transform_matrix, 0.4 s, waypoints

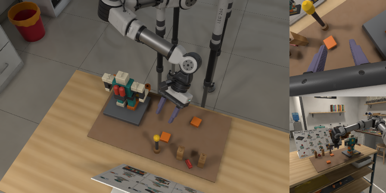R 752 103 107, 54 -20 -81, -34 -94 0, 50. Base. Camera 1264 283 1025, -51 -26 -82, -39 92 -5
matrix: 0.765 -0.344 0.544 0.752 -0.277 -0.939 -0.203 0.103 0.581 0.005 -0.814 0.107; gripper: 0.050
base: 0.000 0.000 0.000

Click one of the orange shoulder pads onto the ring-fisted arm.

matrix: 0.782 0.002 0.623 0.784 -0.001 -1.000 0.004 0.120 0.623 -0.004 -0.782 0.040
